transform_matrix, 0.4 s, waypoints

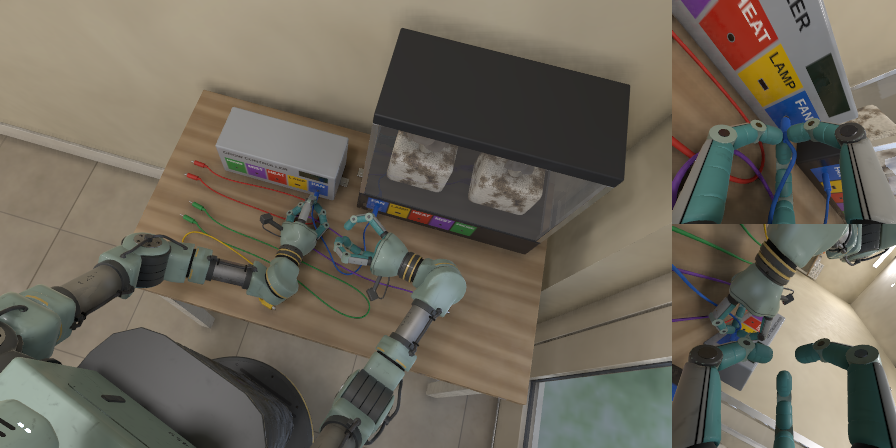R 566 -31 150, -5 98 -17, -1 17 98, 28, tips 0 -22 132, 19 11 133, -19 11 133. L 637 89 42, 96 23 -18, 18 4 98, 6, tips 0 13 133, 8 -6 133, -9 -6 134. Base. Camera 245 -186 1101, 33 17 -93, 54 -84 4
right matrix: -0.998 -0.009 -0.055 0.566 -0.055 0.173 0.983 -0.031 0.001 0.985 -0.173 0.150; gripper: 0.028; thumb: 0.000 -0.022 0.132; index: 0.019 0.011 0.133; middle: -0.019 0.011 0.133
left matrix: -0.236 0.179 0.955 0.637 0.972 0.044 0.231 0.089 0.000 0.983 -0.185 0.042; gripper: 0.006; thumb: 0.000 0.013 0.133; index: 0.008 -0.006 0.133; middle: -0.009 -0.006 0.134
base: 0.000 0.000 0.000

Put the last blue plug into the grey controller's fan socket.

right matrix: -0.998 -0.008 -0.055 0.566 -0.055 0.173 0.983 -0.031 0.001 0.985 -0.173 0.150; index: 0.018 0.011 0.133; middle: -0.018 0.011 0.133
left matrix: -0.236 0.179 0.955 0.645 0.972 0.044 0.232 0.091 0.000 0.983 -0.184 0.037; gripper: 0.003; thumb: 0.000 -0.003 0.121; index: -0.011 0.007 0.115; middle: 0.011 0.006 0.115
